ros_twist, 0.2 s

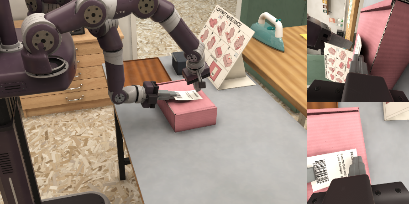R 610 -39 913, 22 39 -90, 96 6 27, 0. L 505 -48 897, 98 6 -21, -20 -1 -98, 0. Base. Camera 147 -1266 1632, 19 83 -52, 97 -23 -2

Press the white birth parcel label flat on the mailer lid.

right_twist: {linear: {x: 0.000, y: 0.000, z: -0.016}, angular: {x: 0.00, y: 0.00, z: 0.00}}
right_gripper: {position: 0.000}
left_twist: {linear: {x: 0.000, y: 0.000, z: 0.000}, angular: {x: 0.00, y: 0.00, z: 0.00}}
left_gripper: {position: 0.000}
cmd_vel: {linear: {x: 0.000, y: 0.000}, angular: {z: 0.00}}
